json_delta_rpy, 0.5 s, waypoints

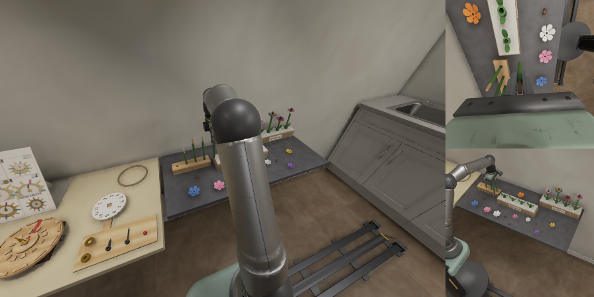R 589 -50 221, 0 0 -100, -100 0 0, 11. Base. Camera 12 120 665, 73 -27 -63, -35 -94 0

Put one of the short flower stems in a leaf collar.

{"arm": {"position": {"x": 38.7, "y": -66.0, "z": -13.6}, "rotation": {"roll": 0.1, "pitch": -0.5, "yaw": 0.5}, "grip": 0.00}, "base": {"forward": 0.0, "left": 0.7, "turn_left": 0.0}}
